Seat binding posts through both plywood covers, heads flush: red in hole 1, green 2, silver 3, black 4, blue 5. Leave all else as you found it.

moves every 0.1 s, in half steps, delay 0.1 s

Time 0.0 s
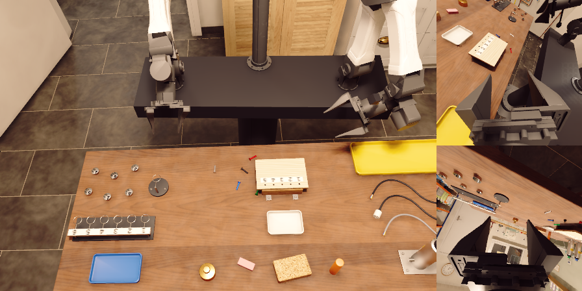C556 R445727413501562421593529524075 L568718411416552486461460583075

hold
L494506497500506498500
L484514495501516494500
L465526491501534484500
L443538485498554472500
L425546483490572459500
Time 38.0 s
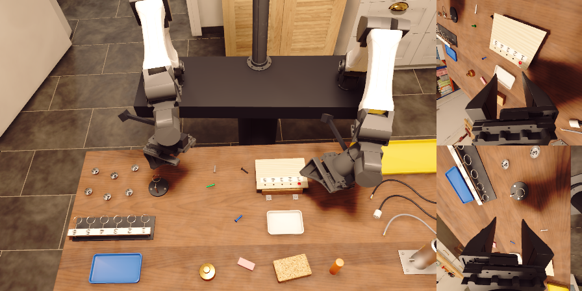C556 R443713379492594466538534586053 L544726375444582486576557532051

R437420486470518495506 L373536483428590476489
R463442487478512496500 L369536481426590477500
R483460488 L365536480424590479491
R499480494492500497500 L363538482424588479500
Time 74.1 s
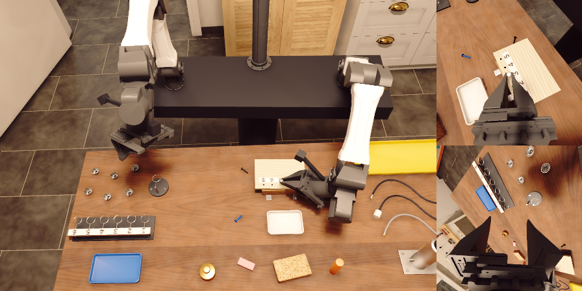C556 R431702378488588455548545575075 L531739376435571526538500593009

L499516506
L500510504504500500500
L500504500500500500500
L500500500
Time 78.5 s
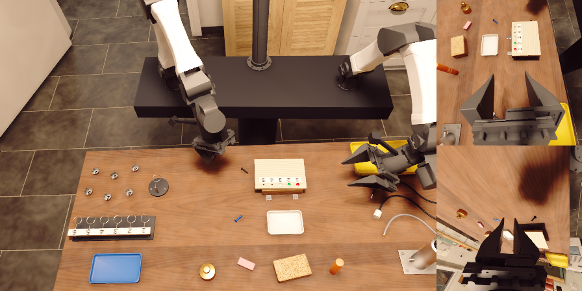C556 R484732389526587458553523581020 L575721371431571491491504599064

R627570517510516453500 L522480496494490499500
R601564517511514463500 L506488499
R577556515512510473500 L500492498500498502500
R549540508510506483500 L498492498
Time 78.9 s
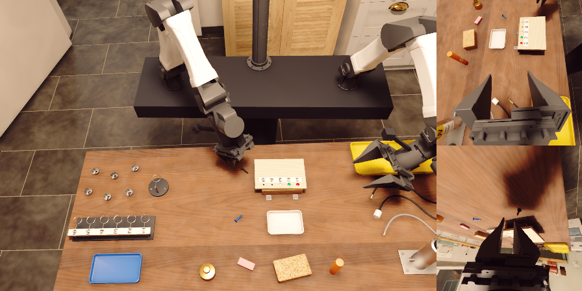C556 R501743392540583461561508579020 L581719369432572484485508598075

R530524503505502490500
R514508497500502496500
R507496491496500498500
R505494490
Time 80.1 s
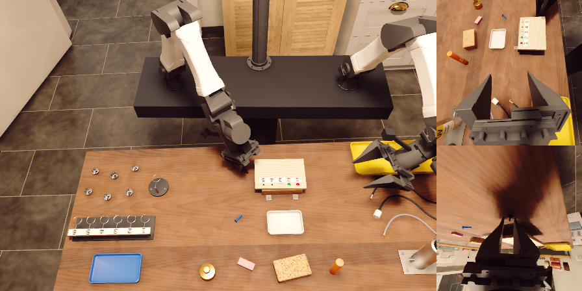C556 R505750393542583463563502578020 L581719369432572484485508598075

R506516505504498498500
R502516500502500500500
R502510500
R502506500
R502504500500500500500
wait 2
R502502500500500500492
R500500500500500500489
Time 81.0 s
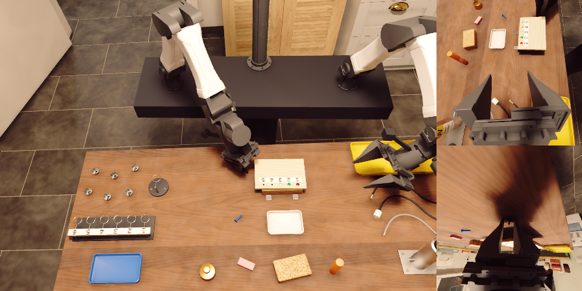C556 R505751393542584464563502578020 L581719369432572484485508598075

hold
R500500500500500500495
R502500500500500500495
hold
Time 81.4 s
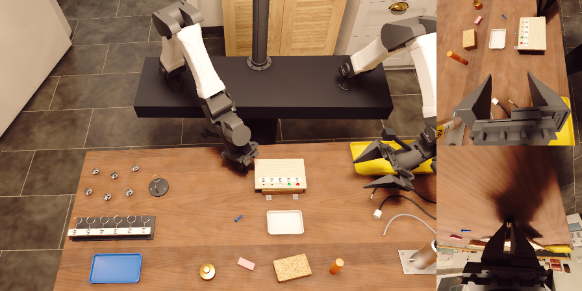C556 R505751393542584464563502578009 L581719369432572484485508598075

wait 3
R508474501505508490500
R514450501512520479500
R522436502533540465500
R532426501552558452500
R537420485567572448500
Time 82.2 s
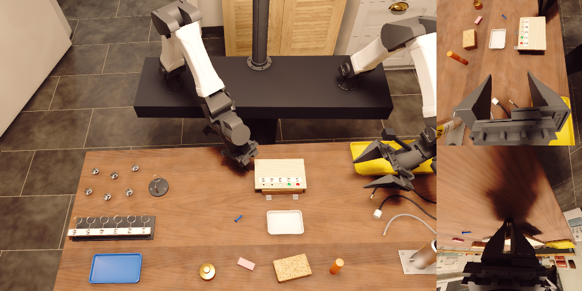C556 R506749394544583467569492572009 L581719369432572484484508598075

R540424483575578446500
R539436487585576449500
R539456495592574454500
R534474501600570459500
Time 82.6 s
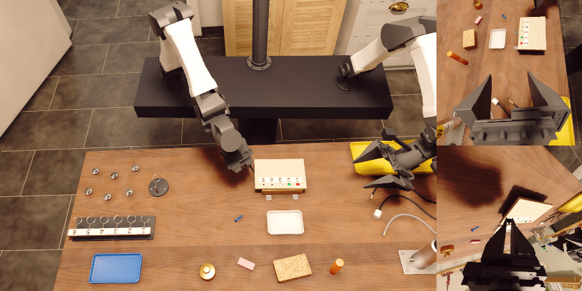C556 R511735387555578470581458540009 L581719369432572484485508598075

R532480503604568463500
R532478499603566465500
R533476493603566467500
R533476489605564471500
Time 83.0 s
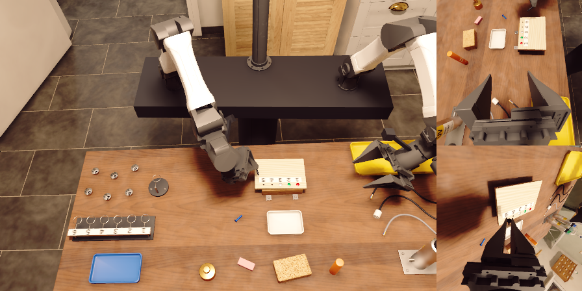C556 R515732384562577484577437494009 L581719369432572484485508598075

R531478489607562473500
R531482487611560476500
R531486489610558480500
R529490488612556482500
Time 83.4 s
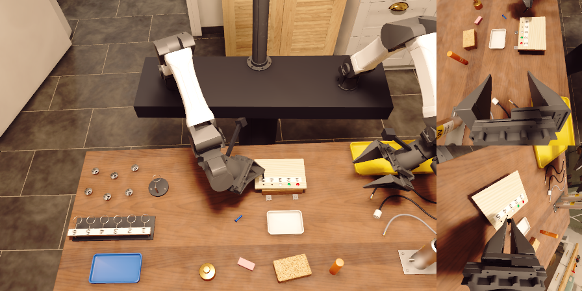C556 R519729380569572498561440448009 L581719369432572484484508598075

R529496488612554486500
R525502486608548487500
R523510486599542491500
R519520488581532493500
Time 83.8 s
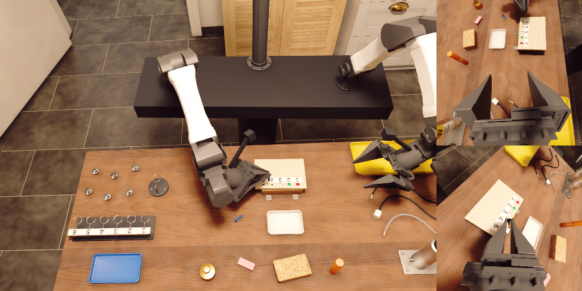C556 R524729377575565512542467415009 L581719369432572484484508598075

R513526491562524497500
R506526495540514498500
R502520496522508498500
R502508496508502499500
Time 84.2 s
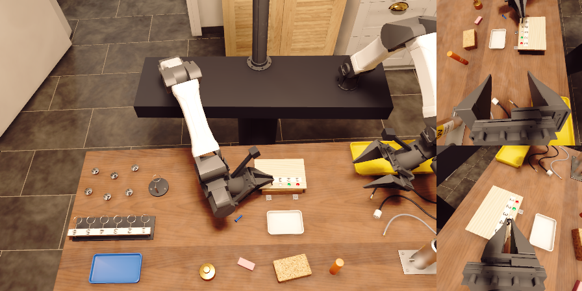C556 R526733376577560521532491406009 L581719369432572484484508598075

R502498498500500498500
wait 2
R500510500502500500500
R500524502504500502500
R504544504503500508500
R507562507503500514500
R498564502500500520500
R488556497498502522500
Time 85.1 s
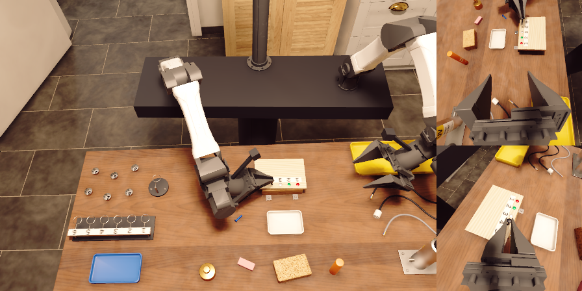C556 R526734376577561521532492406009 L581719369432572484484508598075

R490528497497500514500
R494508497497500508500
R496504498497500506500
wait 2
R504490502499496494500
R507480507499494486500
R507490509503496488500
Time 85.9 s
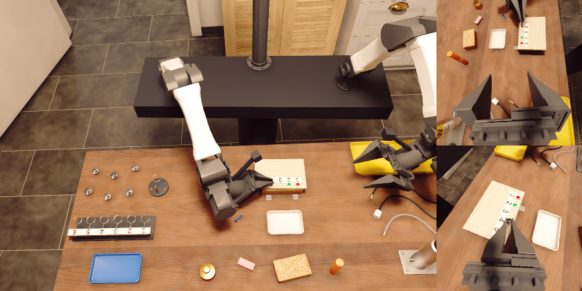C556 R526736376575562521533492406009 L581719369432572484484508598075

R505506506507498493500
R501518506508500497500
R501526508510500499500
R501528508
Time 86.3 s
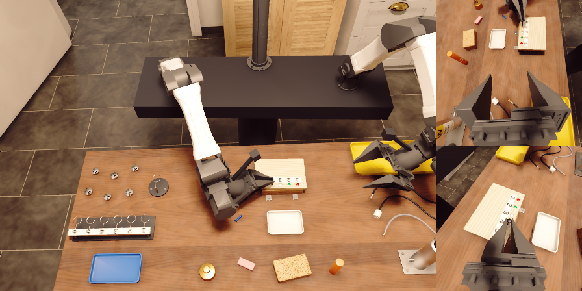C556 R526736376577560522533492406009 L581719369432572484484508598075

R501528510
R499524508510500499500
R499522508
R499514506506500501500
R500506504502500500500
R500504502
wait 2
R498506498502502504500
R497506492501504506500
R497508490501506508500
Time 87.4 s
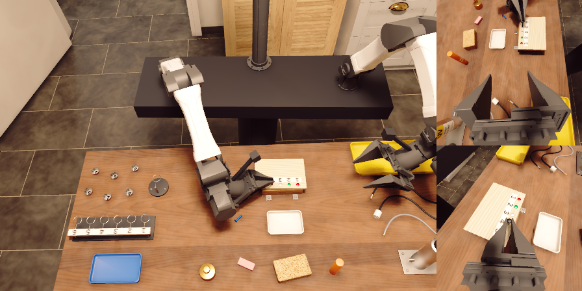C556 R526736377577560522533493406009 L581719369432572484484508598075

hold
R498508496497502506500
R498510502494496505500
R498510504492494505500
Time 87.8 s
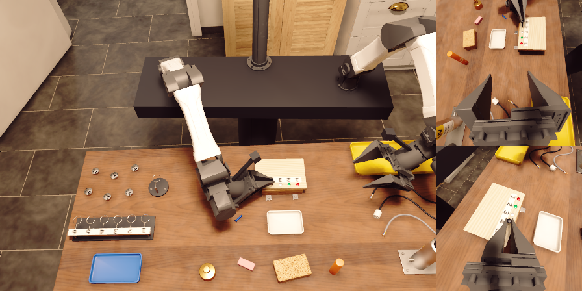C556 R526736376577560522532494405009 L581719369432572484484508598075

R496510504490494505500
R494512503490494505500
hold
R496508502494496503500
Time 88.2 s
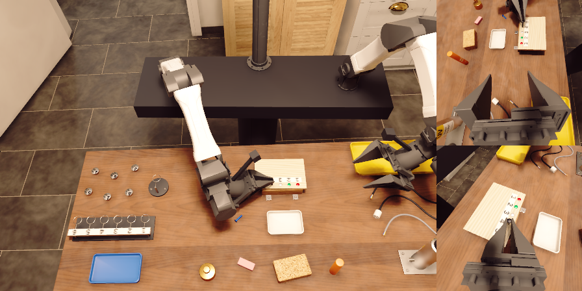C556 R526736377577560522534491406009 L581719369432572484484508598075

R498504500496498502500
R498502500
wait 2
R502496498504502498500
R504492498508504497500
R504500500
R502512504508502499500
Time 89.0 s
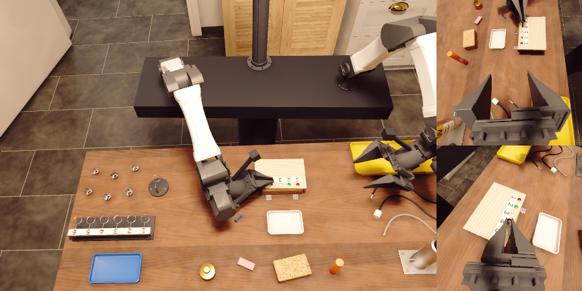C556 R526736377577560522534491406009 L581719369432572484484508598075

R501520506508500499500
R499524508
R499526510
R499524510508500499500
hold
R499522508
R499514506504500500500
R500506502502500500500
R500504502
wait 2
R498506502498498502500
R496508502494496505500
R496510502492496505500
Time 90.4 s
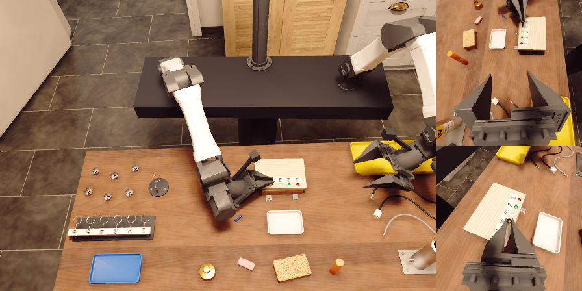C556 R526736377577560522534492406009 L581719369432572484484508598075

hold
R496508496495500506500
R497506492499504506500
R499506490501506506500
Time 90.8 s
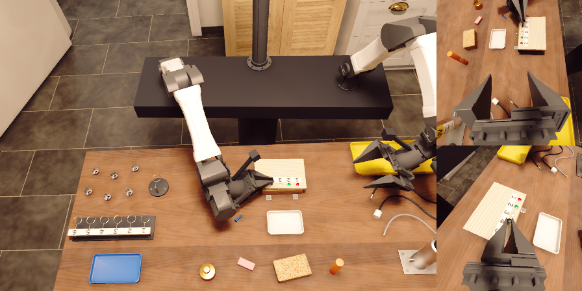C556 R526737377577560522535490407009 L581719369432572484484508598075

R499506490503508506500
R499506490503508508500
R499506490503506508500
R499504494502504504500
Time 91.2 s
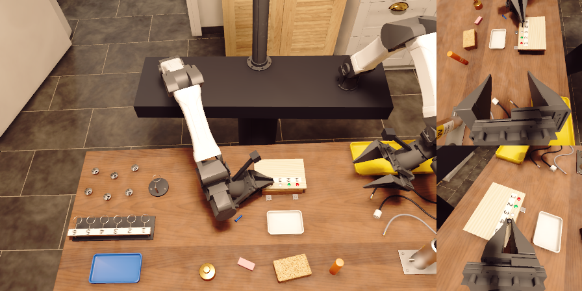C556 R526737376577560522533493406009 L581719369432572484484508598075

R500500498500502502500
R500498498500500500500
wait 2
R502492498502502498500
R504490498504502496500
R504500500506502497500
R502512502506500499500
R499520506508500499500
R499526508
R499528508510500499500
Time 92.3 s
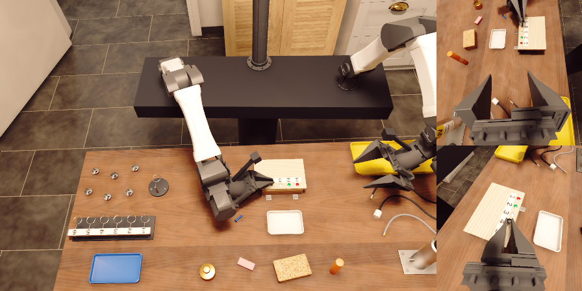C556 R526737376577560522532494405009 L581719369432572484484508598075

hold
hold
R499522506508500501500
R500514504504500500500
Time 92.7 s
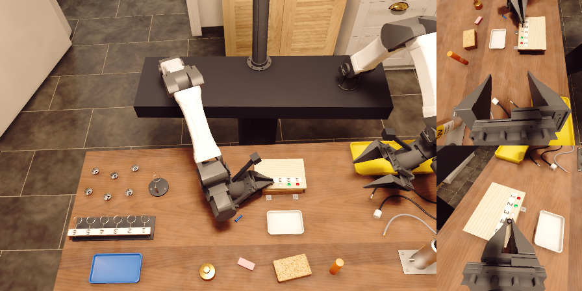C556 R526738376577560523532495405009 L581719369432572484484508598075

R500504502502500502500
R500502500
R500504500500500502500
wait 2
R498506500498498504500
R496508502494496505500
R496510502
R496510500492496505500
R496508496495500506500
